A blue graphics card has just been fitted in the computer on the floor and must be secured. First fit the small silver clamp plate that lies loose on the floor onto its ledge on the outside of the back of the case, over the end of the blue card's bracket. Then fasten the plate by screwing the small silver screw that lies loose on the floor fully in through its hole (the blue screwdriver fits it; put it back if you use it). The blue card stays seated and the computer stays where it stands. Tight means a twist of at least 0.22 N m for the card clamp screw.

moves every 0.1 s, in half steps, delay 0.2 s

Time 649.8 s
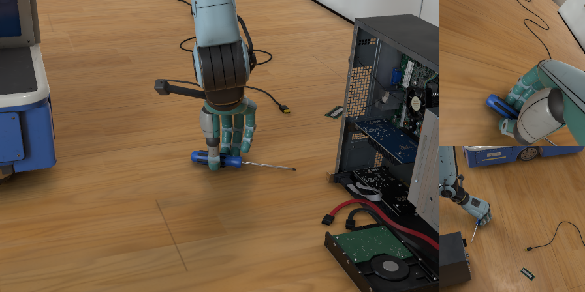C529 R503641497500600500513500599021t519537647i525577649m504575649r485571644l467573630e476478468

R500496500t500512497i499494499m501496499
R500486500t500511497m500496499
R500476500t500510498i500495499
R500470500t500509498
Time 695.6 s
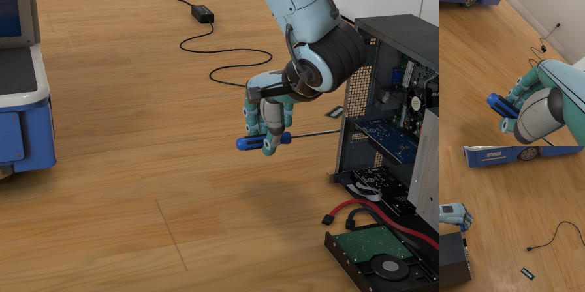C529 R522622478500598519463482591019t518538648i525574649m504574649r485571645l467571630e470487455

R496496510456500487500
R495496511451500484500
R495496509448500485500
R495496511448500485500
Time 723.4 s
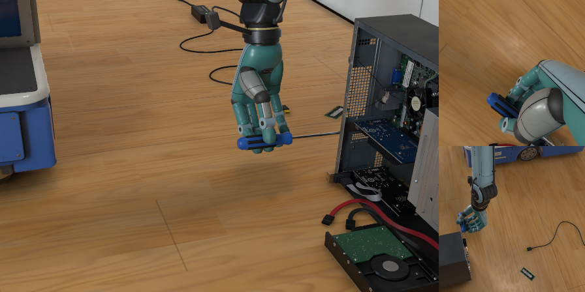C529 R523622480528565429473576559019t518538648i525575649m505574649r485572645l467571630e473464496

R502494492539500512500
R504492490544500513500
R505492491545500514500
R505494491548500513500
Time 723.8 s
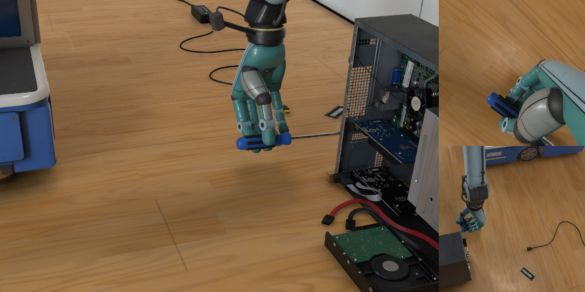C529 R523622480524577441468564570019t518538648i525575649m505574649r485572645l467571630e477460489

R505494491548500513500
R505496491548500513500
R506496494537500509500
hold
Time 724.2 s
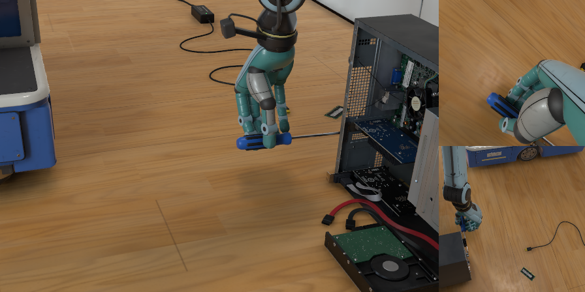C529 R523622479517590461464543583019t518538648i525575649m505574649r485572645l467571630e478460477

hold
Rt501513496m500495498r500498499
hold
hold
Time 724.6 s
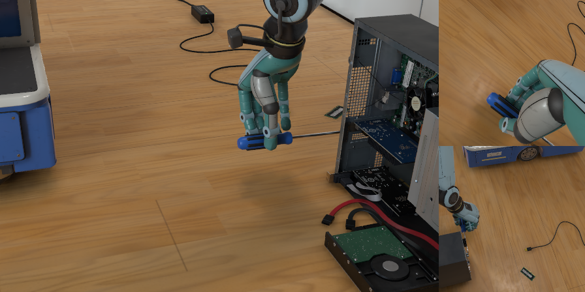C529 R523622479515594470463534587019t519538648i525575649m505574649r485572645l467571630e478462473

R496498500
R492498498
R489498498
R492500498
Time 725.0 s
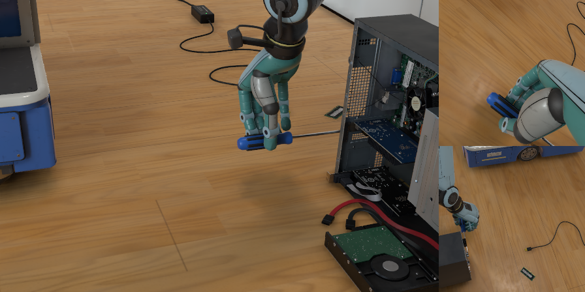C529 R523621479515594470464533587019t519538648i525575650m505574649r485571644l467571630e478461473

hold
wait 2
R502500501
R504500500
hold
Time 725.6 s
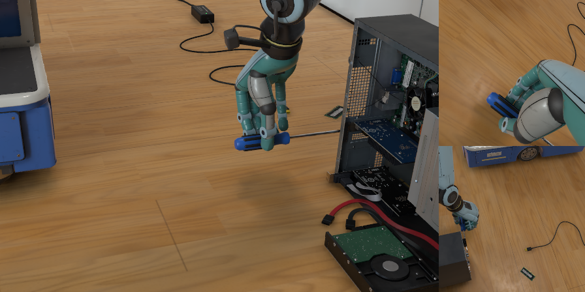C529 R522622479515594470464533587019t519538648i525575650m505574649r485571644l467571630e478461473

hold
Rt499514496i500492497r500499500
hold
hold
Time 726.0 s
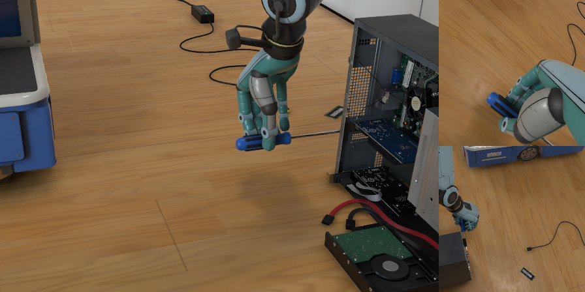C529 R522622479515594470464533587018t519538648i526575649m505574649r485571644l467571630e478461473

R502498501t500515496i499492498m500494498r500498499
Rt500517495i499491498
hold
hold
